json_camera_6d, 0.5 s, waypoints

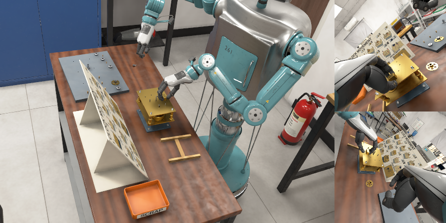R -102 -247 1509, -12 73 68, -38 60 -71, 7, tips 17 31 106, 18 63 108, 6 44 74. L -7 -63 1423, -36 73 58, 84 -3 55, 17, tips 14 -33 123, 22 -64 125, 4 -66 124. Base. Camera 1892, 12 -72 -68
{"right": {"position": [-0.102, -0.247, 1.509], "rotation": [0.915, 0.347, -0.206, -0.385, 0.595, -0.706], "gripper": 0.007, "thumb": [0.017, 0.031, 0.106], "index": [0.018, 0.063, 0.108], "middle": [0.006, 0.044, 0.074]}, "left": {"position": [-0.007, -0.063, 1.423], "rotation": [-0.414, -0.685, 0.599, 0.837, -0.027, 0.547], "gripper": 0.017, "thumb": [0.014, -0.033, 0.123], "index": [0.022, -0.064, 0.125], "middle": [0.004, -0.066, 0.124]}, "base": [0.000, 0.000, 0.000]}

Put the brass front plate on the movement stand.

{"right": {"position": [-0.102, -0.247, 1.509], "rotation": [0.914, 0.348, -0.208, -0.387, 0.594, -0.706], "gripper": 0.008, "thumb": [0.017, 0.030, 0.106], "index": [0.018, 0.063, 0.108], "middle": [0.006, 0.043, 0.073]}, "left": {"position": [-0.007, -0.061, 1.424], "rotation": [-0.414, -0.685, 0.599, 0.837, -0.027, 0.547], "gripper": 0.038, "thumb": [0.016, -0.018, 0.125], "index": [0.021, -0.071, 0.126], "middle": [0.004, -0.071, 0.126]}, "base": [0.000, 0.000, 0.000]}
